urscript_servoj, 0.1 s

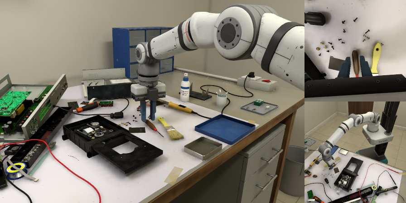R joints -33 66 43 0 71 6, 684 404 30, -1 0 -100, 46 -89 0, 23. Torso joints 402. Camera -95 372 363, 94 2 -33, 3 -100 1
servoj([-0.5737, 1.1587, 0.7422, 0.0042, 1.2456, 0.0998])
rq_move(202)
set_torso([0.402])

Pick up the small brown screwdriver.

servoj([-0.5744, 1.1776, 0.7320, 0.0038, 1.2331, 0.1005])
